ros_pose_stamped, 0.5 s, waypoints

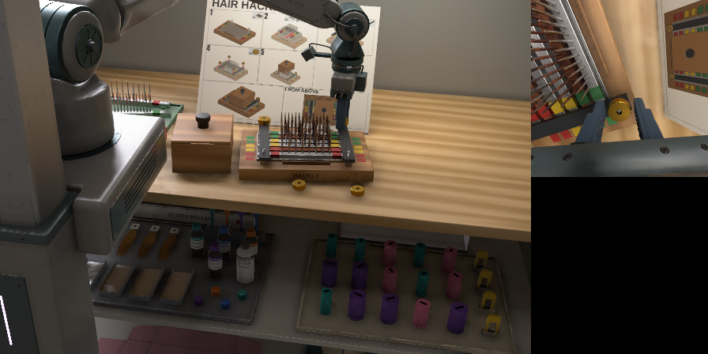R 540 -422 67, 0 0 -100, 100 -10 0, 36. Base. Camera -883 -466 716, 86 13 -49, 16 -99 2
pose: {position: {x: 0.5403, y: -0.4224, z: 0.0667}, orientation: {x: -0.741, y: -0.672, z: 0.001, w: 0.000}}
gripper: {position: 0.0357}
base: {forward: 0.0000, left: 0.0000, turn_left: 0.000}

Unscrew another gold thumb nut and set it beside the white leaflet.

pose: {position: {x: 0.5393, y: -0.4229, z: 0.0668}, orientation: {x: -0.992, y: -0.129, z: 0.001, w: 0.001}}
